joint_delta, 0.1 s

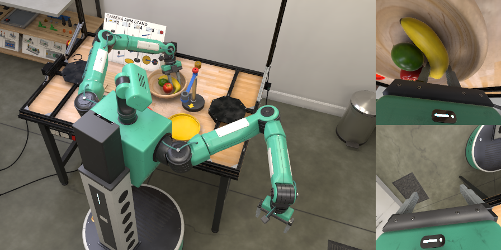R joints 105 32 74 115 75 92 30, 80 -684 185, 0 0 -100, 0 100 0, 110. L joints 103 32 -124 75 -41 66 87, 661 172 32, -21 -42 -88, 89 -46 0, 39. Torso joints 478. Base. Camera -740 -764 1584, 57 34 -75, 55 -84 4

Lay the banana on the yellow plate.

L502498501498501503501497
